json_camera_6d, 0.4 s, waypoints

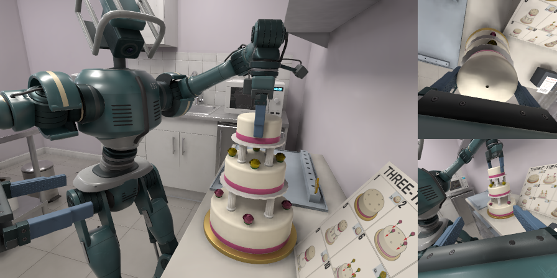R -218 87 359, 68 -11 72, 72 23 -65, 110. L 125 -33 571, -3 95 30, -23 28 -93, 108. Base. Camera 438, 4 -95 -30
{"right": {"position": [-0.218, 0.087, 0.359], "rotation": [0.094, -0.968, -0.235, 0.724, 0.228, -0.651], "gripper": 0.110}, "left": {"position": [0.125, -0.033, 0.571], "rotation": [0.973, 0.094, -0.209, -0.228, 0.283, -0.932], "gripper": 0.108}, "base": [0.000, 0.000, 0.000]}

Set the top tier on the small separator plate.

{"right": {"position": [-0.218, 0.087, 0.359], "rotation": [0.094, -0.968, -0.235, 0.724, 0.228, -0.651], "gripper": 0.110}, "left": {"position": [0.125, -0.035, 0.570], "rotation": [0.973, 0.093, -0.209, -0.228, 0.283, -0.932], "gripper": 0.110}, "base": [0.000, 0.000, 0.000]}
